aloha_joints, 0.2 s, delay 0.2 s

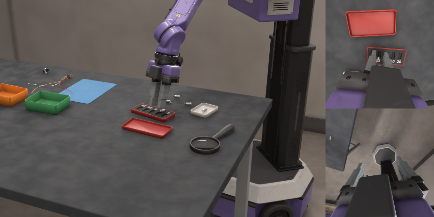R joints 142 6 62 90 116 92 -143, 422 40 309, 0 0 -100, 0 -100 0, 94. L joints 107 6 -38 62 60 -49 -2, 618 516 49, 22 15 -96, 55 -83 0, 22. Torso joints 716. Camera 943 1837 628, -23 -89 -40, -97 25 0
[1.872, 0.099, -0.668, 1.090, 1.049, -0.855, -0.027, 0.23, 2.473, 0.104, 1.075, 1.577, 2.023, 1.601, -2.500, 1.00, 0.716]

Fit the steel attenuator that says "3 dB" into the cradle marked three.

[1.950, 0.151, -0.581, 1.177, 1.020, -0.804, -0.399, 0.23, 2.473, 0.104, 1.075, 1.577, 2.023, 1.600, -2.500, 1.00, 0.716]
